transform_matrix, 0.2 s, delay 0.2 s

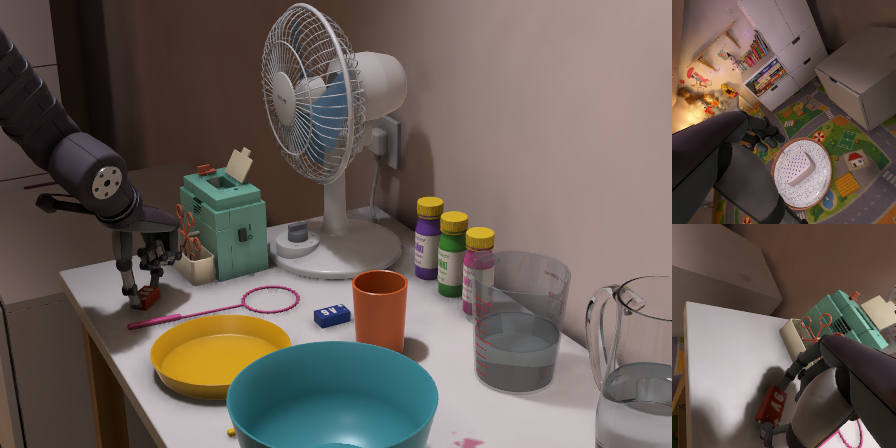R 533 -590 741, -5 -5 -100, 69 -72 0, 25, tips 15 10 140, 15 65 140, 7 35 71, -9 34 62, -22 33 56. L 593 -53 1063, 0 0 -100, -100 0 0, 114, tips 15 24 137, 21 -109 141, 4 -109 141, -13 -110 136, -28 -111 118. Camera -800 -230 1421, 82 -41 -40, -46 -89 -2
right matrix: 0.718 0.695 -0.049 0.533 0.693 -0.719 -0.049 -0.590 -0.069 0.001 -0.998 0.741; gripper: 0.025; thumb: 0.015 0.010 0.140; index: 0.015 0.065 0.140; middle: 0.007 0.035 0.071; ring: -0.009 0.034 0.062; little: -0.022 0.033 0.056
left matrix: -0.001 -1.000 -0.001 0.593 -1.000 0.001 0.001 -0.053 -0.001 0.001 -1.000 1.063; gripper: 0.114; thumb: 0.015 0.024 0.137; index: 0.021 -0.109 0.141; middle: 0.004 -0.109 0.141; ring: -0.013 -0.110 0.136; little: -0.028 -0.111 0.118

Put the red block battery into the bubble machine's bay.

right matrix: 0.718 0.695 -0.049 0.533 0.693 -0.719 -0.048 -0.589 -0.069 0.001 -0.998 0.749; gripper: 0.011; thumb: 0.016 0.019 0.139; index: 0.016 0.055 0.138; middle: 0.007 0.036 0.067; ring: -0.009 0.035 0.058; little: -0.023 0.034 0.053
left matrix: -0.001 -1.000 0.000 0.593 -1.000 0.001 0.000 -0.053 0.000 0.000 -1.000 1.063
